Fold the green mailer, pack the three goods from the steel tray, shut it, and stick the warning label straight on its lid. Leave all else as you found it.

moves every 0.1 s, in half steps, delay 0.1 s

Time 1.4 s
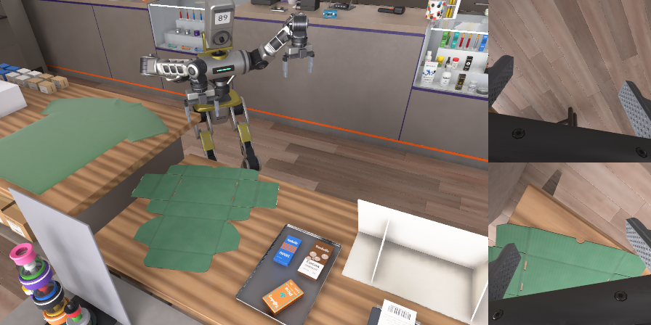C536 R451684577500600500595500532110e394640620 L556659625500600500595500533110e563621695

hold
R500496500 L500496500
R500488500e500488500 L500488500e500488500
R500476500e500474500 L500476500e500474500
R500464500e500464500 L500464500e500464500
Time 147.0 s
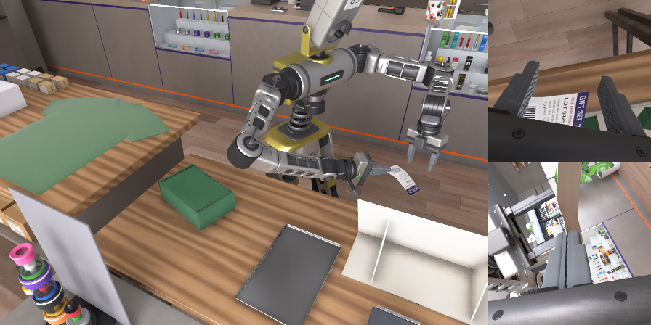C536 R613686478598516514482597514000e495647458 L641687484503600495559494419062e672637550

hold
R498502499
R499502497
R499500497
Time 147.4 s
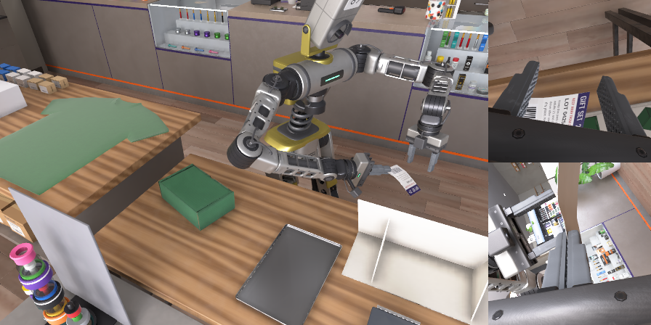C536 R613686478598516514482597514000e495647458 L641687484503600495559494419062e672637550

hold
hold
B499500499
B497500494
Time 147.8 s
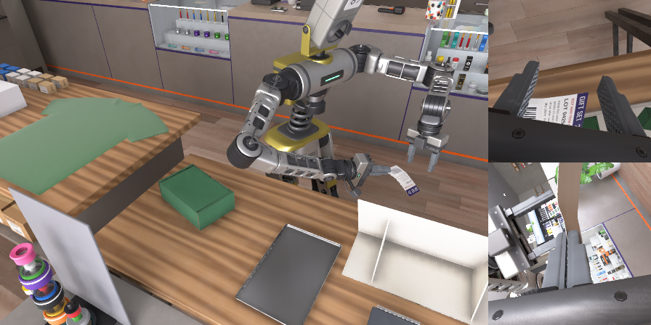C536 R613686478598516514482597514000e495647458 L641688484503600495559494419062e672637550

B493500484
B488500471
R497500501 B483501459
R496500501 L496498499 B478501449
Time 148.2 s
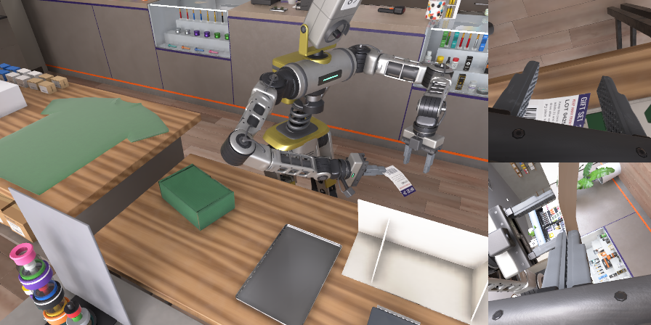C536 R605686478598516508483597515000e483647467 L633688482503600495554494416062e668637545

B475501441
B472502434
B469502429
B468502425
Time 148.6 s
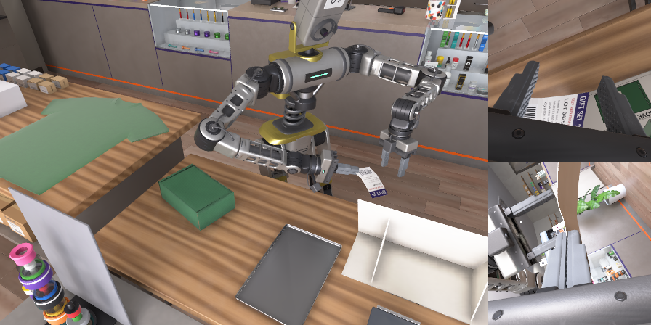C536 R581686481598516490486597518000e459647494 L609687479502600495537495407062e655637534

B468502423
B468503423
R500500500 B468503426
B470502430
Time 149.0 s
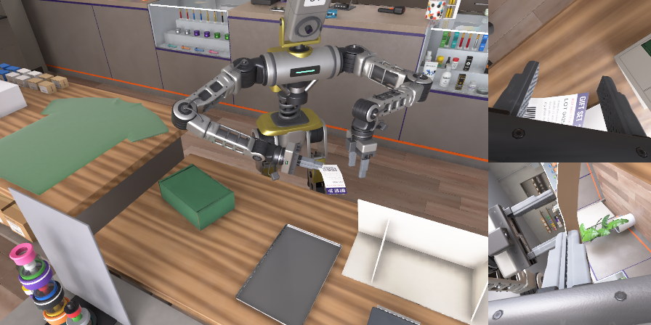C536 R553686490593516467490597521000e437647532 L580687482501600494515494401062e637637525

B473501436
B476501444
R503500499 B480501453
B485501463
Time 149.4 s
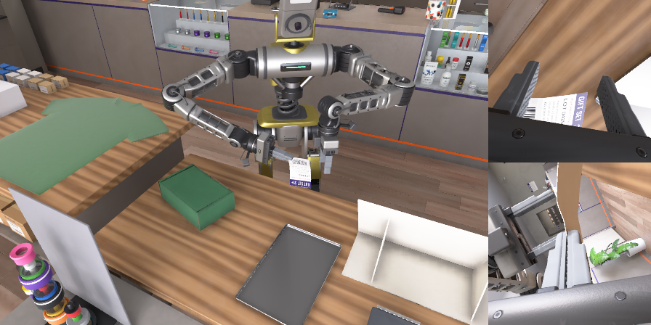C536 R532686503585516450495597522000e427647563 L558687489500600494496494400062e623637522

B490500474
L503502499 B494500486
R503502499 B499500494
B505500490
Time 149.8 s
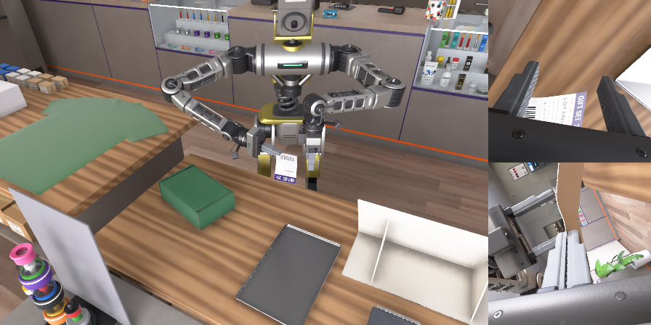C536 R526686508582516445496597523000e425647572 L550687493499600494490494401062e619637521

B510500478
B514499465
R498500499 B517499454
L498500499 B521499445
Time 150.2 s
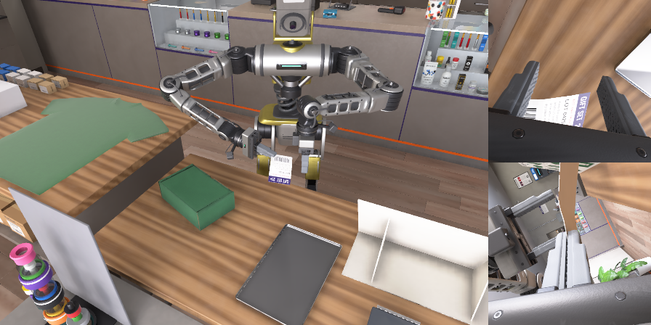C536 R518686505577516439498597523000e421647578 L541687488498600494482494402062e609637509

R498500499 L498500499 B525499437
B528498431
B529498426
R499500502 L497500501 B529498424
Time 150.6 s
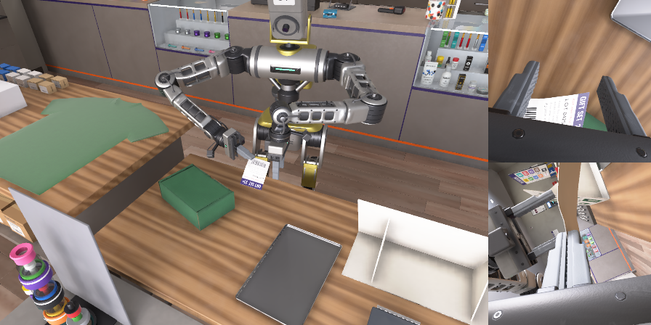C536 R495686502564516425502597523000e415647593 L514687481497600495463494407062e584637487

B530498423
L500500500 B530498424
B529498428
B526498433
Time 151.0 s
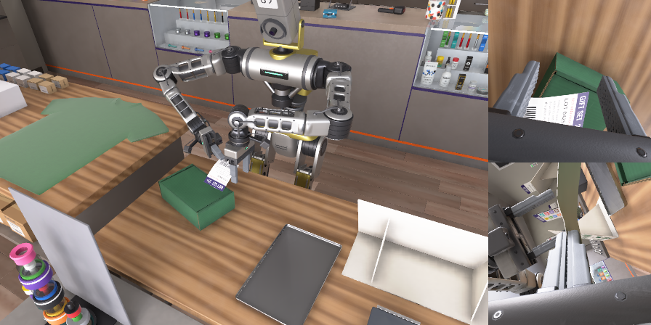C536 R468686504545516412507597522000e411647611 L482688479496600496443494418062e552637469

B523498440
B520499448
B517500458
L503500499 B512500469
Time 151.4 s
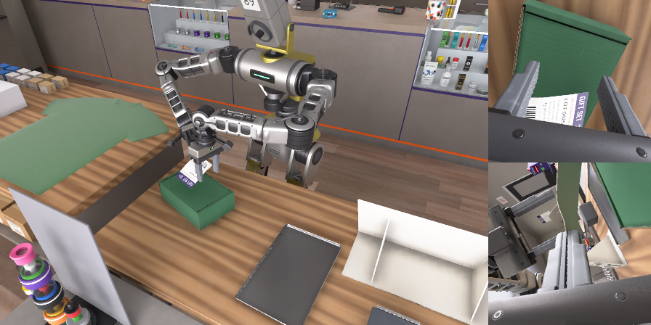C536 R449686510529516406511597520000e412647624 L458687483496600496429494430062e527637461

R501500498 B508500480
hold
R503498499 L503500499
hold
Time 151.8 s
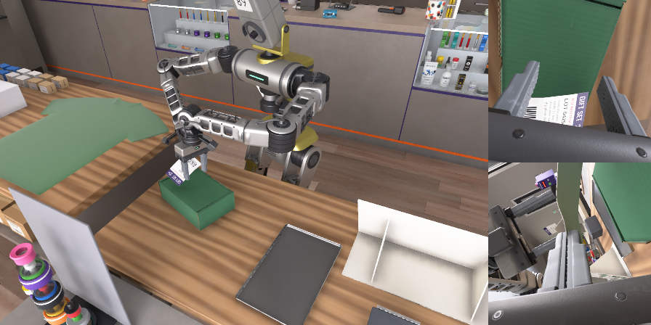C536 R444686511524516404512597519000e412647627 L452688484496600497426494433062e522637460

hold
R498502499
hold
hold
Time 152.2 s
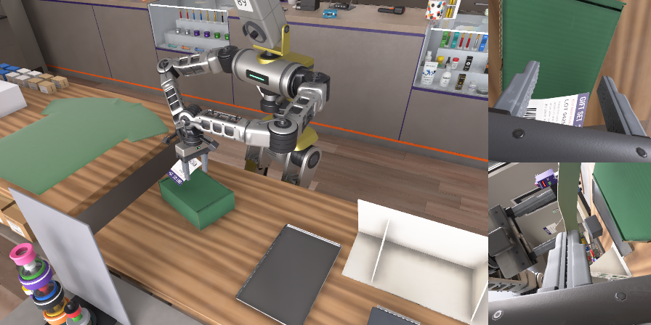C536 R444686511524516404512597519000e412647627 L453688484495600497426494433062e522637460

hold
R508522501500502500500
R518546502
R518550502500502500500
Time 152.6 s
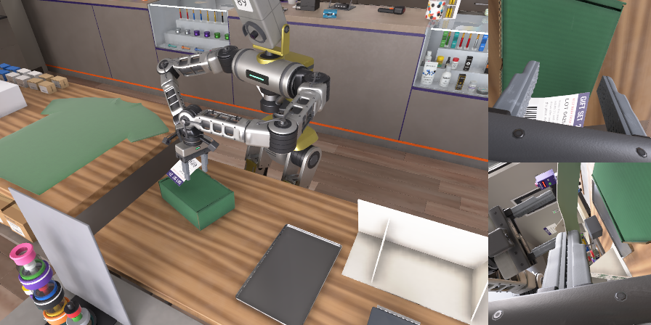C536 R446689511523516404512597519000e412650625 L453688484495600497426494433062e522637459

R512544502500502500500
R509538503
R505536504
R503530503
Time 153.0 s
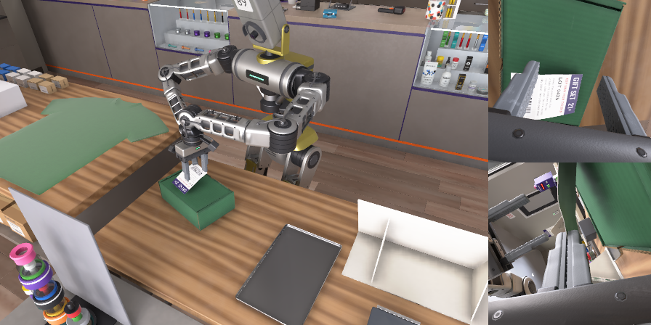C536 R448699512523516404513597519000e413655623 L453688484495600497426494433062e522637459

R501526503
R503524503
R503522503
R502512501
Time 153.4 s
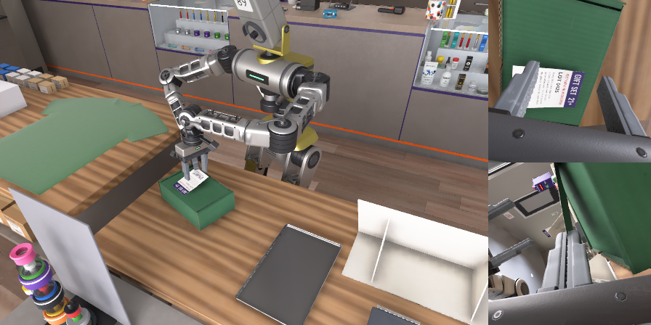C536 R449704513523516404513597519000e414657622 L453688484495600497426494433062e522637459

R500504500
hold
hold
L472526513500500500460
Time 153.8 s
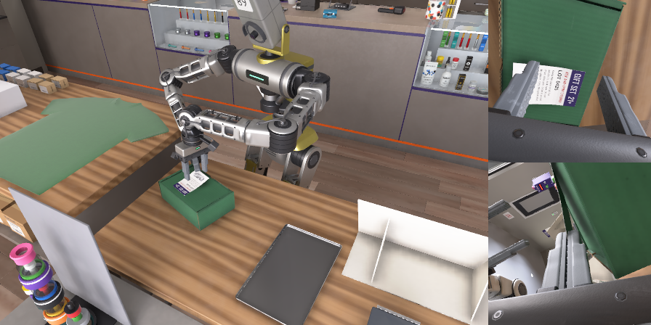C536 R449706513523516404513597519000e414658622 L453688484495600497426494433062e522637459

L446552527500500500460
L434564536501500498460
L437560533500500500479
L452562527
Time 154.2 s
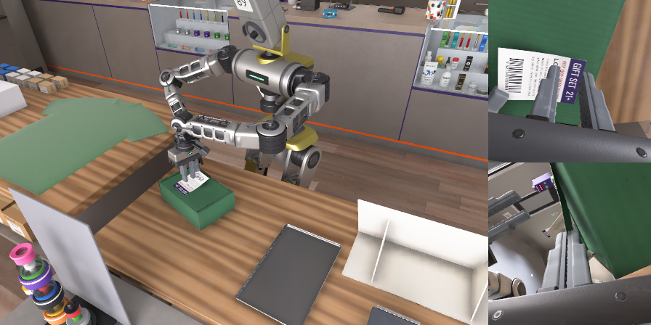C536 R449706513522516404513597519000e414658622 L441698490497600497426495433000e510643468

L469562521
L485548512
L495530502
L500514500
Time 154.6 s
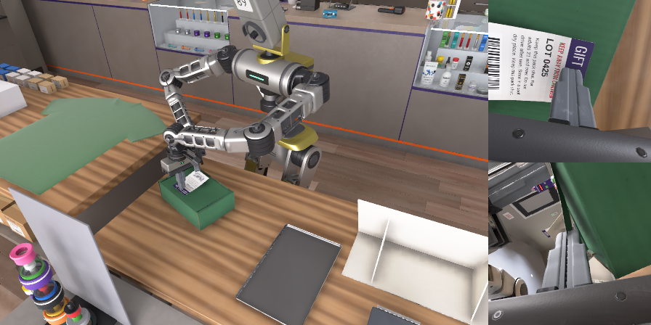C536 R449705513523516404513597519000e414657622 L436709494496600497426495433000e506648473

R500500500500500500512 L500508500
R500498500
R501496503
R508492518
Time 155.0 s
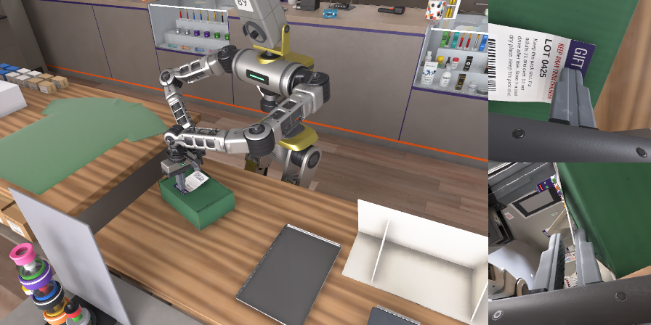C536 R449705513522516404512597519012e414657622 L436710494496600497426495433000e506648473

R515488535
R515472548e503474544
R506454549 L501504498
R501440549 L501486498
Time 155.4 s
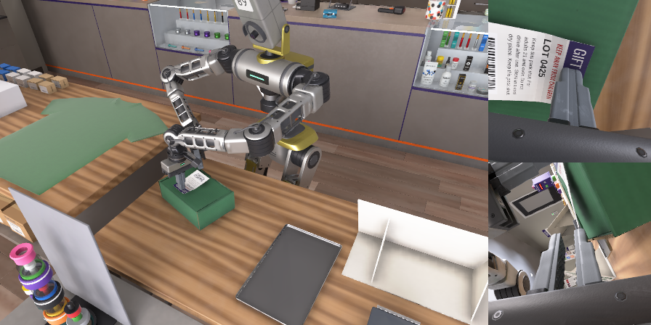C536 R451700521522516404513597519012e415652631 L436710494496600497426495433000e506648473

R498436546 L504468501
R499458527500500500500 L513466522e503480491
R502486507 L524482545e502488494
R501498498 L529490555
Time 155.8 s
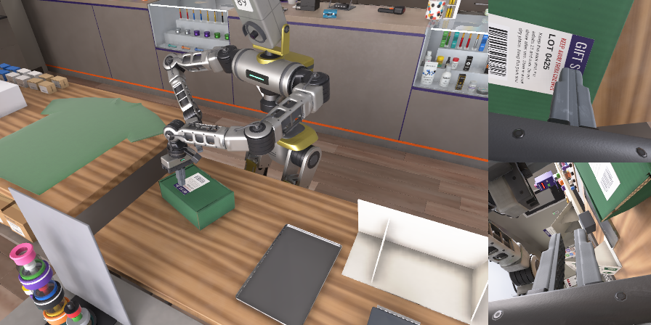C536 R451690528522517404512597520012e417646641 L438704497496600497426494433000e507645472

L530496553501500498540
L518512532501500498540
L507530511500502500540
L500536500500500500519
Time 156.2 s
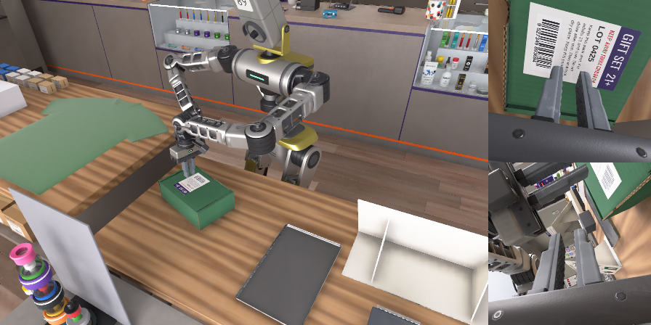C536 R451690528522517404513597520012e417646640 L442706506496600496426495433040e507647472

L500534500
L500520500
L500506500
L500490500
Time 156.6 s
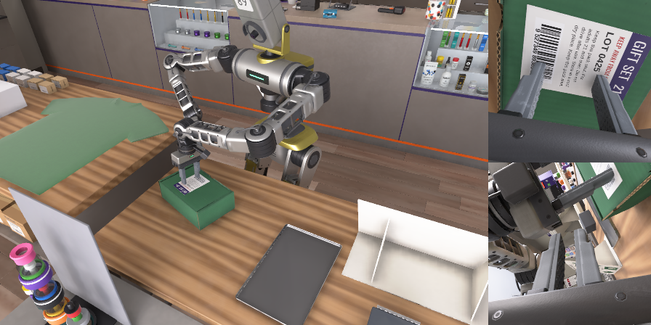C536 R451690528522516404512597520012e417646640 L442710506496600497426495433049e507649473

L503474497
L521474476
L539490457
L532506463
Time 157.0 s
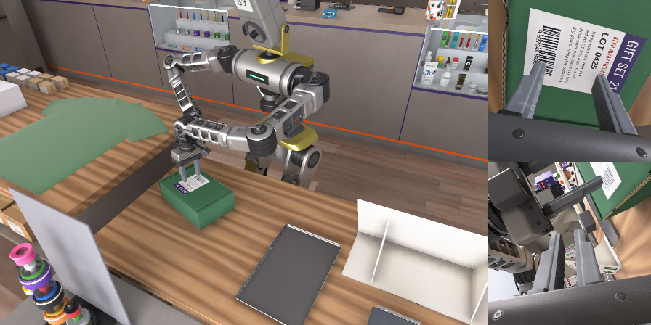C536 R451690528522516404513597520012e417646640 L446706502496600496426495433050e512647468

L514516484
L503524497
L501524498e499506502
L501516498e497500501
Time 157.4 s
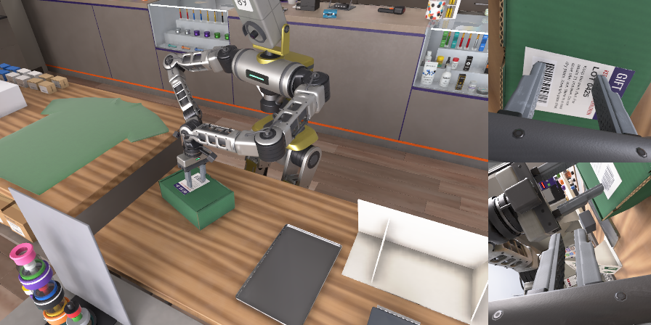C536 R451690528522516404513597520012e417646640 L449710499496600497426495433050e514649467

L500510500
hold
hold
hold
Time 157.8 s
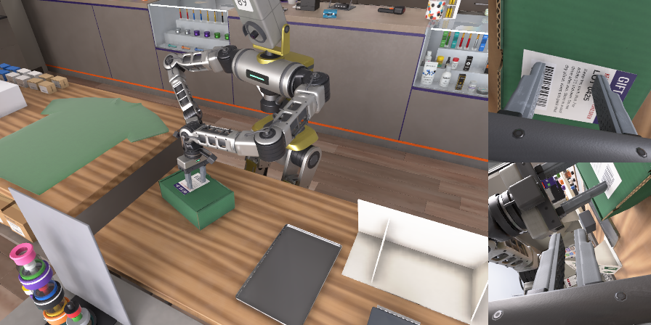C536 R451690528522516404512597520012e417646640 L449710499497600497426495433050e514648467

hold
hold
R499500497
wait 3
R500500500500500500532 L500488500
L503466497499502502520
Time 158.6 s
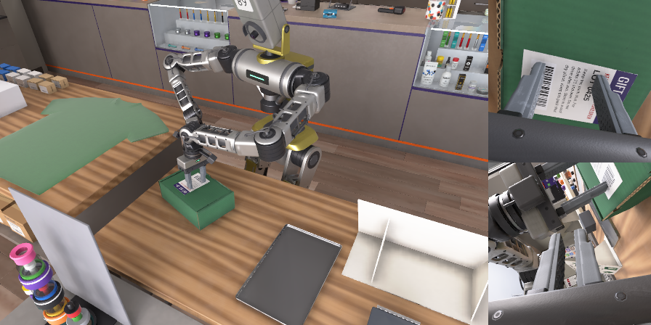C536 R451690528522517404512597520020e417646640 L449709499497600497426496433050e514648466

L521440484
L541430468500500500500
L548424460
L548430462
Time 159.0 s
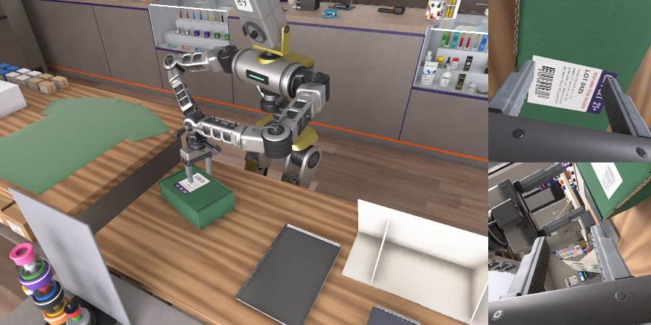C536 R451690528522516404512597520044e417646640 L456695493496600497426495433070e522641460

L529458479
L509486493
hold
hold
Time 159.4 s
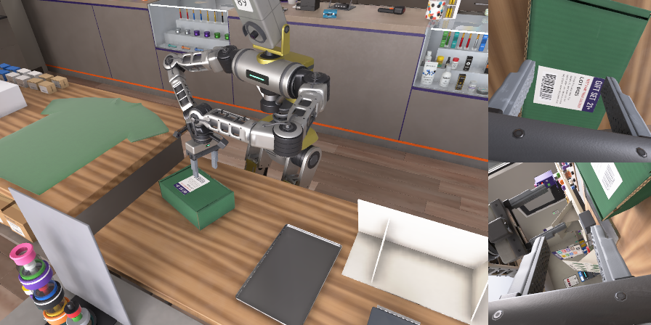C536 R451690528522516404512597520044e417646640 L460689490496600497425495434070e526639458

hold
hold
hold
hold
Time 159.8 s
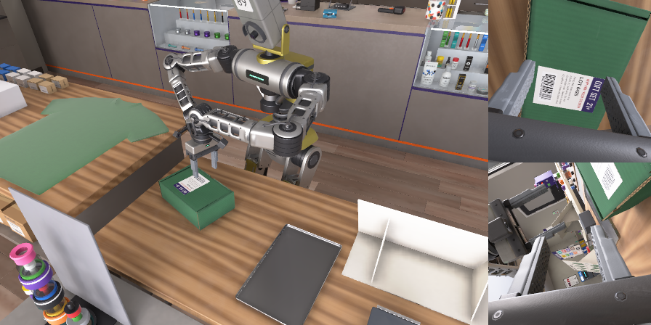C536 R451690528522517404512597520044e417646640 L460689490496600497425495433070e525639458

hold
hold
hold
hold
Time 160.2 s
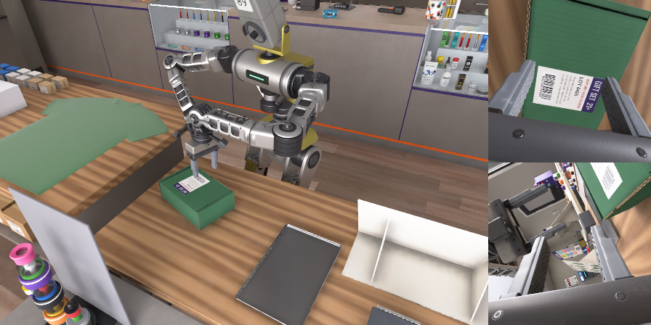C536 R451690528522517404512597520044e417646640 L460689490496600497426495433070e525639458

done
